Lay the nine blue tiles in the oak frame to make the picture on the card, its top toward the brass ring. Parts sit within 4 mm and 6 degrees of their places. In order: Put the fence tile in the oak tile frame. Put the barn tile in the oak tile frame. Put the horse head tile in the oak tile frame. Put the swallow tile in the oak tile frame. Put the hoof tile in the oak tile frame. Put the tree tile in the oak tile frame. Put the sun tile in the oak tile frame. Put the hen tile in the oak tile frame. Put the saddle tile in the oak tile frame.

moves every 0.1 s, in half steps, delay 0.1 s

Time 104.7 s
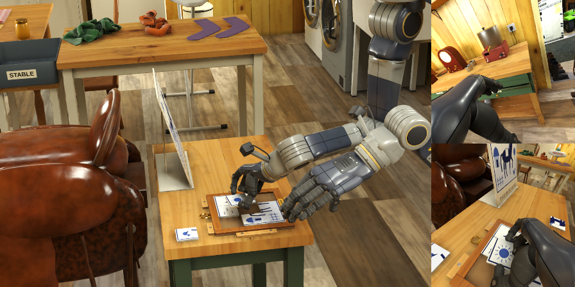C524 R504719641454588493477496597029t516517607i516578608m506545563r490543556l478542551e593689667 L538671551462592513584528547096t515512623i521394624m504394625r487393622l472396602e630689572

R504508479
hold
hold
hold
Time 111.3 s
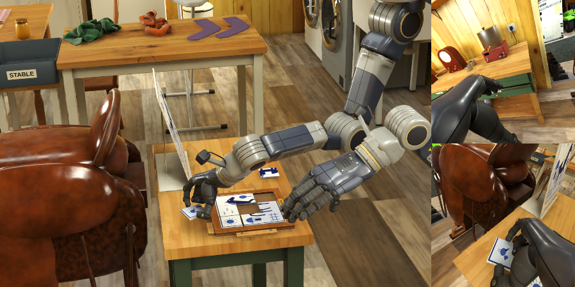C524 R478717629464591479449500586029t516517607i516578608m507544564r490542557l478541553e574682659 L538671551462592513584528547096t515512623i521394624m504394625r487393622l472396602e631689572

R520500520500462502500
R522498518500462502500
R520498518500462502500
R520500520500464500500
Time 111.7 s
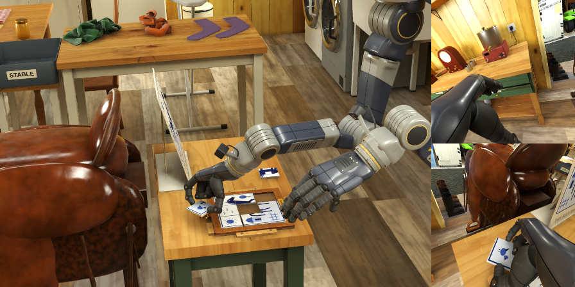C524 R483717632471591469426499567029t516517607i516578608m507545563r490542556l478541551e585687667 L538671551462592513584528547096t515512623i521394624m504394625r487393622l472396602e631689572

R520498520500464500500
R520498518500462500500
R520500518500462502500
R520500518500462502500
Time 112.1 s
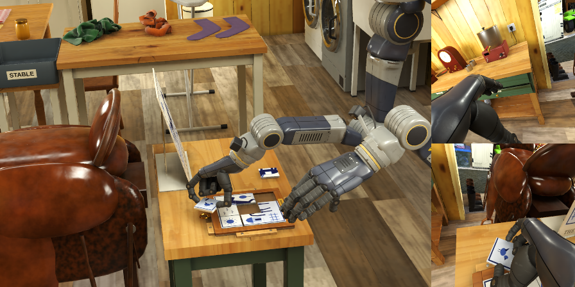C524 R487717636481591462410499543029t516517607i516578608m507545563r490542556l478541551e592689672 L538671551462592513584528547096t515512623i521394624m504394625r487393622l472396602e631689572

R520498518502462500500
R520498518502462500500
R520500518500462500500
R520500518500462500500
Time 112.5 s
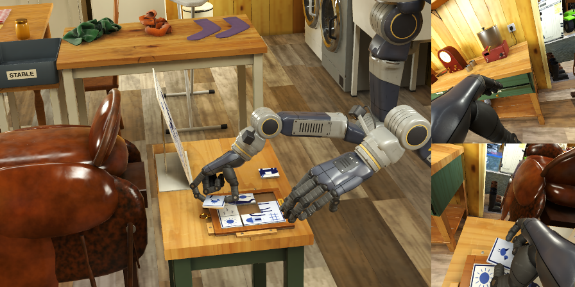C524 R492717640492591459401499516029t516517607i516578608m507545563r490542556l478541551e596690674 L538671551462592513584528547096t515512623i521394624m504394625r487393622l472396602e631689572

R520498518500462502500
R520498518500462502500
R520498518500462500500
R520498518500462500500
